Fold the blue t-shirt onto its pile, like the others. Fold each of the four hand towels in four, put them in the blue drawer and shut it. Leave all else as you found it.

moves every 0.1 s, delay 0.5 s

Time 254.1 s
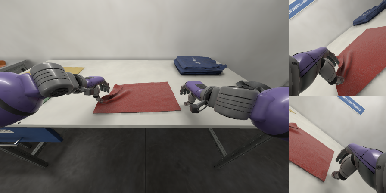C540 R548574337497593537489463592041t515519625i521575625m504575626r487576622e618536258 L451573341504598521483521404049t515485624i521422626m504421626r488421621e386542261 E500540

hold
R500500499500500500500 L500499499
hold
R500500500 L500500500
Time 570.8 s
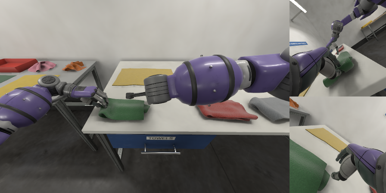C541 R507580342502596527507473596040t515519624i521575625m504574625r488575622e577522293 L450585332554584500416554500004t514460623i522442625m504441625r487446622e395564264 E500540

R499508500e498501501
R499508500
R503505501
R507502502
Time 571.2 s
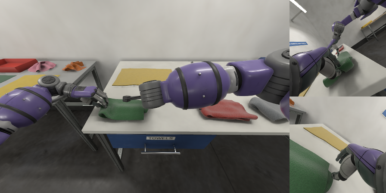C541 R506585342502596527509473596040t515519624i521575625m504574625r488575622e575526294 L450585332554584500416554500004t514460623i522442625m504441625r487446622e395564264 E500540

R510502504
R510502504
R510502504
R511502503
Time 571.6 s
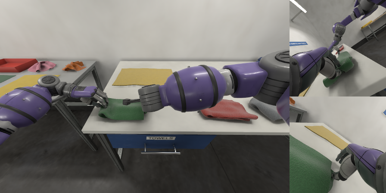C540 R505587342502596528509472596039t515520624i521575625m504574625r488575622e574526295 L450585332555584500416555500004t514460623i522442625m504441625r487446622e395564264 E500540

R511502503t497498501
R511502504t496498501
R511502504
R511503504t495498500
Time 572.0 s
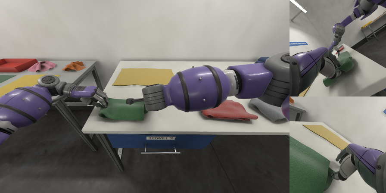C540 R509587344502596527509473596039t517520624i521575625m504574625r488575622e578526293 L450585332555584500416555500004t514460623i522442625m504441625r487446622e395564265 E500540

R512503504t494498500e508496496 Li499513495
R513503504e508497496
R512503504t492498499 L499500501
R511502503t493497499i500501500m500501500r500501500
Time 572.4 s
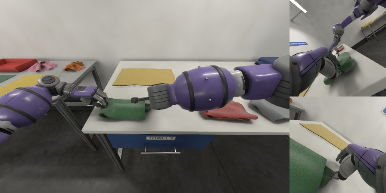C540 R513587345502596527509473596039t518520625i521575625m504574625r488575622e581526292 L451585332555584500416555500004t514460623i522442625m504441626r487446622e395564265 E500540

R509498503498501499500
R504492501496502500500t498498500m500502500r500502500
R501487500495503501500t503500500i500501500
R502487499494503501500t504499500i500502500m500502500r500502500
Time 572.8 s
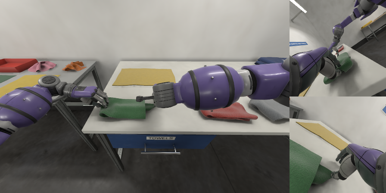C540 R516587346502596527509473596040t517519625i521575625m504574625r488575622e584525291 L451585332555584500416555500004t514460623i522442625m504441626r487446622e395564265 E500540

R502487500494503501500t503500500
R502489500494503500500t502499500i500502500m500502500r500502500
R501488500494503500500
R501489499494503501500e498489500
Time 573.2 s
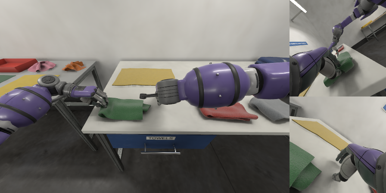C541 R519585347502597523511477597044t511516624i521576625m504575625r488576622e585523290 L450585333554584500416554500003t514460623i522442625m504441625r487446622e395563265 E500540

R500493499t500499500
R500497500
hold
hold
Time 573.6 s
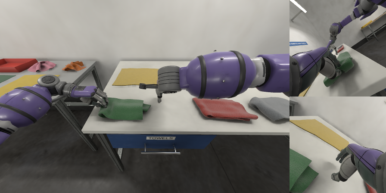C541 R520580346502599514516485598046t515516624i521578625m504577625r488578622e585520289 L450585333554584500416554500003t514460623i522442625m504441625r487446622e395563265 E500540

R495502496499499500500
R489503492497498500500i500501500m500501500
R486504491496498500500
R487504491497498500500
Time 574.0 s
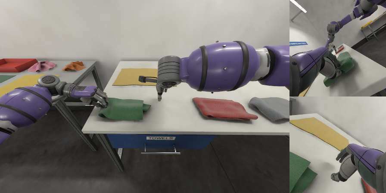C541 R520578346502599510518490598048t515515624i521578625m504578625r488579622e585518289 L450585333554584500416554500003t514460623i522442625m504441625r487446622e395563265 E500540

R488504491497498501500
R488504491497498501500t500499500r500501500
R487504491496498501500
R486504491496498500500
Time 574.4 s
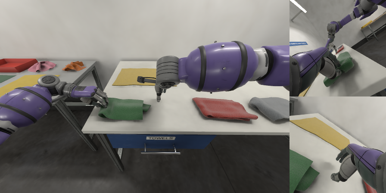C541 R517578344501600508516492598048t515515624i521578625m504578625r488579622e582519290 L450585333554584500416554500003t514460623i522442625m504442625r487446622e395563265 E500540

R487503491497498500500
R488504492497499501500e492498503
R492507494
R495509498
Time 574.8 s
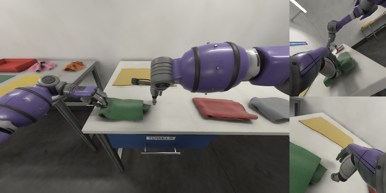C540 R513580340500600504514496599049t515515624i521579625m504579625r488579622e580519291 L450585333554584500416554500003t514460623i522442625m504442625r487446622e395563265 E500540

R496511499500499500500
R497512499
R497511499
R497511499
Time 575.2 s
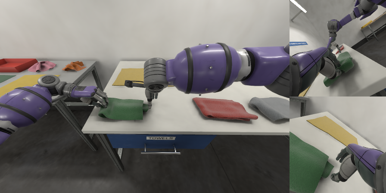C540 R506582336499600498512502599049t515515624i521579625m504579625r487580622e576519293 L450585333554584500416554500003t514460623i522442625m504442625r487446622e395563265 E500540

R496507500
R496504500
R495502500
R496502500
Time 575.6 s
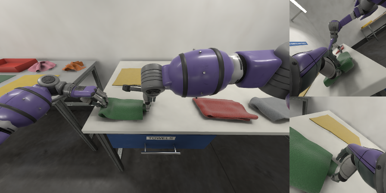C541 R505586335499600498511502599049t515515624i521579625m504579625r487580622e575522294 L450585333554584500416554500003t514460623i522442625m504442625r487446622e395563265 E500540

R497501500
R499501500
hold
hold
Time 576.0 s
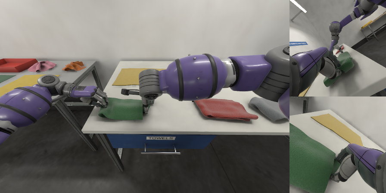C541 R503589335499600498511502599049t515514624i521579625m504579625r487580622e573524295 L450585333554584500416554500003t514460623i522442625m504442625r487446622e395563265 E500540

Rt500503500i500499500m500499500r500495500
Rt501509500i500496500m500498500r500494500
Rt501514498i500492499m500496499
Rt501514498i500492499m500495499r500496500
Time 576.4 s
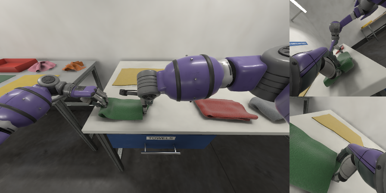C540 R502589335499600498511502599049t515515624i521579625m504579625r487580622e572524295 L450585333554584500416554500003t514460623i522442625m504442625r487446622e395563265 E500540

Rt501513497i500491499m500494499r500496500
Rt500506499i500495500m500495500r500495500
Rt500505499i500495500m500495500r500496500
Rt499501500r500496500
Rt500503500i500496500m500496500r500496500
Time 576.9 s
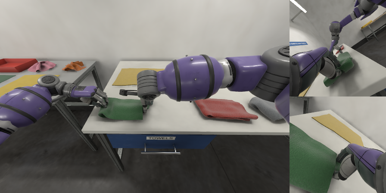C540 R502589335499600498511502599035t516524623i521573625m504576625r488574622e572524295 L450585333554584500416554500003t514460623i522442625m504442625r487446622e395563265 E500540

Rr500496500
Rt501508499i500494499m500496500r500497500
Rm500496500r500497500
Rt500509497i499493498m500495499r500497500
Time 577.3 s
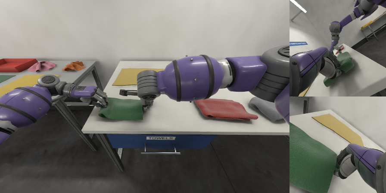C541 R502590335499600498511502599020t516533622i521567624m504570624r488569622e572524295 L450585333554584500416554500003t514460623i522442625m504442625r487446622e395563265 E500540

Rt500508498m500496499r500496500
Rt500508497i500493498m500496499
Rt501507498
Rt501507498m500497500r500498500
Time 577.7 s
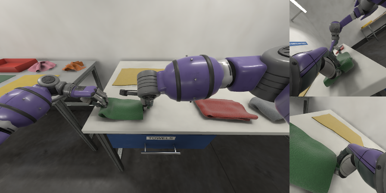C541 R502589335499600498511502599011t516537622i521563624m504565624r488564622e572524295 L450585333554584500416554500003t514460623i522442625m504442625r487446622e395563265 E500540

R499501500t502507498i499493499
Rt502508498r500498500
Ri499492498m500497499
R500501500t502509497i500491497m500496499r500498500
Rt502510497r500498500
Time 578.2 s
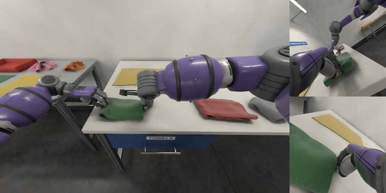C540 R502589335499600498511502599005t515541621i521560624m504561624r488560622e572524295 L450585333554584500416554500003t514460623i522442625m504442625r487446622e395563265 E500540

hold
Ri499491497m500497499
Rr500499500
Rt502510496i499490497m500496499
Rr500499500
hold
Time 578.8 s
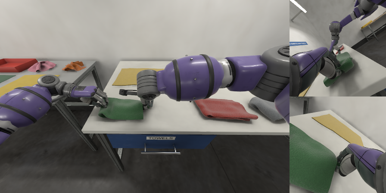C540 R502589335499600498511502599003t514542622i521560625m504559624r488556622e572524295 L450585333554584500416554500003t514460623i522442625m504442625r487446622e395563265 E500540

Rr500499500
Rt502511496i500490497
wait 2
Rm501496499r500499500 L499500500t503487495i498510497m500505498r500499500
L498500500500500501500t502498499i499503499m500501499r500495500
Rt502512496i499490497 L498500500500500502500t501508501i499496500m500496500r501493499
L498499500t502506501i500498500m500498500r500494500
L498499500500500502500t502511501i499492500m500492500r500491500
Ri499489496m500495498r500499500 L498499501t501506501i500496500m500497500r500496500
Rt502513495 L498500501500500501500t500508500i500493500m500493500r500492500
L497500500500500501500t499501500i500499500m500498500r500497500
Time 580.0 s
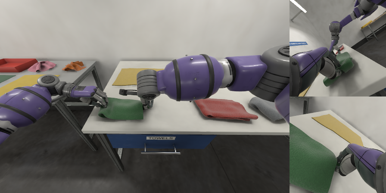C540 R502589336499600498511502599002t515541622i521559625m504558625r488554622e572524295 L450585333554584500416554500006t514462623i521441625m504441625r487444622e395563265 E500540

L497500500500500502500t499506500i500494500m500493500r500492500
L497499500500500502500t500501500i500498500m500498500r500498500
L495496500500500502500t500507500i500493500m500493500r500493500
L491494500500500503500t500502500i500498500m500499500r500499500
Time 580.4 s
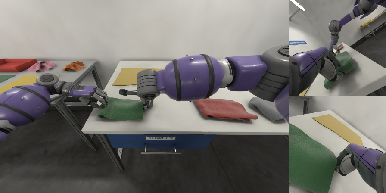C540 R502589336499600499511502599002t515541622i521559625m504558625r488553622e572524295 L449584333552586500414552500022t516472625i521435625m504435625r487436622e395562265 E500540

L489493500500500503500t500507500i500494500m500494500r500494500
R501501500 L489493500500500503500t500502500i500499500m500499500r500499500
R504498502501499500500 L490493500500500503500t500507500i500494500m500493500r500493500
R508493505502497499500 L490492501499500503500r500495500
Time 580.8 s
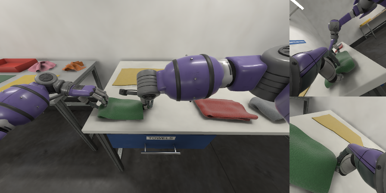C540 R502589336499600498511502599002t515541622i521559625m504558625r488553622e572524295 L448584333550587500413550500031t515476624i521430625m504430625r487429622e394561265 E500540

R510490506502497499500 L493488501499498505500t500504500m500496500
R509488506502497500500 L495483501500496506500
R509488506502496500500e512490494 L496481501500494506500
R510489506502496500500 L497480501500494506500
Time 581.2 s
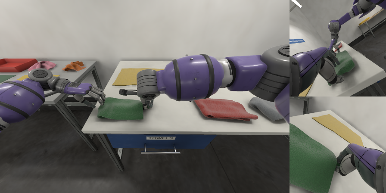C540 R502589336499600499511502599002t515541622i521559625m504558625r488553622e573523295 L443581332546589500411546500041t515481624i521425625m504425625r487425622e393559265 E500540

R510489506502497500500 L497481501499494507500
R509489506503497500500 L497482501499494507500
R507482507504496500500 L496481501500494506500
R504477507505494501500 L496481501500494505500
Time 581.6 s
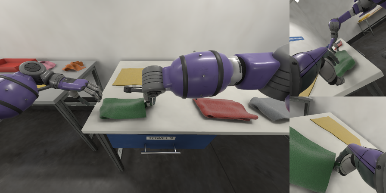C541 R506585338500600502506498600002t515541622i521558625m504558625r488553622e577521293 L440575333539592501408539497050t515486624i521421625m504421625r487420622e391554264 E500540

R502475506506494501500 L498485499500492503500
R502475507506494501500 L499490497500490500500
R502475507506494501500e508490493 L498492496501489498500
R502475507506494501500e508489492 L498493496501488498500e487494481
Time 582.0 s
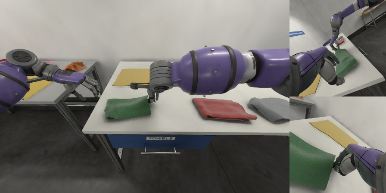C541 R510581341500600506501494600002t515541622i521558625m504558625r488553622e582519291 L438568334530595504405530488050t515486624i521421625m504421625r487420622e389550264 E500540

R503475507506494501500 L498493496501488499500
R503474507506494501500 L498492496501488498500
R503475507506495501500 L499493496501489498500
R502474507506494501500 L499492496501489498500
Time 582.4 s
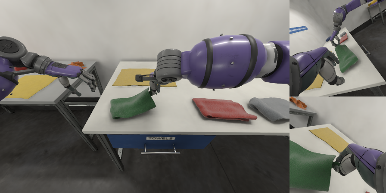C540 R511570344498599514492486599001t515542622i521558625m504558625r488553622e586515288 L437562333526596507407527475050t515486624i521421625m504421625r487420622e386548259 E500540

R502475507506494501500 L498493496500488498500
R502475507506494501500e506492493 L498493496501488498500
R502474506506495501500 L498493496501489498500
R502472506506496502500 L498492496501488499500
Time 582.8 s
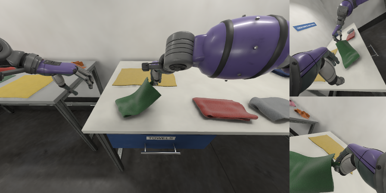C540 R512560347495598521485478596001t515542622i521558625m504558625r488553622e589512285 L436559332526596512412529462050t515486624i521421625m504421625r487420622e382545253 E500540

R502472506506496503500 L499492496501488499500
R502472506507496503500 L499493496501489498500
R502472506507496502500 L499496498
R501472506506495502500e504493494 L500499499500498500500
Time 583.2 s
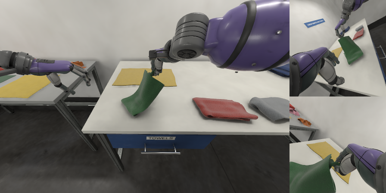C541 R513549350492595529477470592001t515542622i521558625m504558625r488553622e592510282 L435556330526595518421532448050t515486624i521421625m504421625r487420622e379542246 E500540

R501472506506495503500e503492494
R502472506506496503500 L500500500
R502472505506496503500
R502472506507496503500
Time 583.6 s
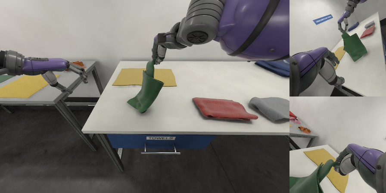C541 R514535354486591538472459587001t515542622i521558625m504558625r488553622e595507279 L435552329525594524433534434050t515486624i521421625m504421625r487420622e376537239 E500540

R502473506507496503500
R501473506507495502500
R501472506506496502500
R502472506506496503500e500502501
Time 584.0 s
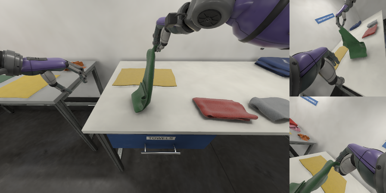C541 R514523356481587545468451581001t516542622i521559625m504558625r488553622e596505277 L435552329524594524433534434050t515486624i521421625m504421625r487420622e376537239 E500540

R501472505506496503500e499502502
R502474505505497503500
R501474505505498503500
R501475504505498503500
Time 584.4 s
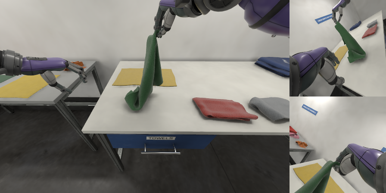C541 R514511359475582552464442573001t516542622i521559625m504558625r488553622e597504276 L435552329524594524433534434050t515486624i521421625m504421625r487420622e376537239 E500540

R502473504506498503500
R502474505505498503500
R502474505505497504500
R501474505505497504500
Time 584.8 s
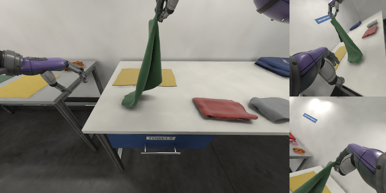C541 R515499362469576556464435567001t516542622i521559625m504558625r488553622e596504277 L435552329524594524433534434050t515486624i521421625m504421625r487420622e376537239 E500540

R501475505505498503500e495493500
R501473504506498503500
R502473504506498503500
R502476504505498503500
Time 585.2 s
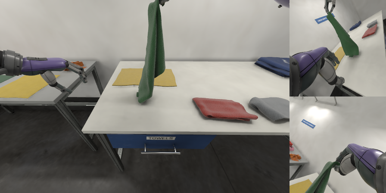C541 R515488364463570561464429561001t516543622i521559625m504558625r488553622e595503277 L435552329524594524433534434050t515486624i521421625m504421625r487420622e376537239 E500540

R501485503
hold
hold
hold
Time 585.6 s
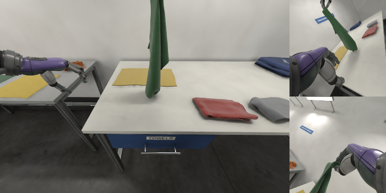C541 R516478366459565564466424555001t516543622i521559625m504558625r488553622e593501277 L435552329524594524433534434050t515486624i521421625m504421625r487420622e376537239 E500540

R501490502502499501500
R501481504504498502500
R500484503
hold
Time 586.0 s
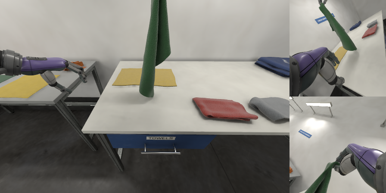C541 R516471367456561566467420551001t516543622i521559625m504558625r488553622e591500278 L435552329524594524433534434050t515486624i521421625m504421625r487420622e376537239 E500540

hold
R500500500500500501500
hold
hold
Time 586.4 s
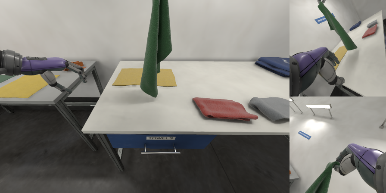C541 R516466368454558567467418547001t516543622i521559625m504558625r488553622e589499279 L435552329524594524433534434050t515486624i521421625m504421625r487420622e376537239 E500540

hold
hold
hold
hold
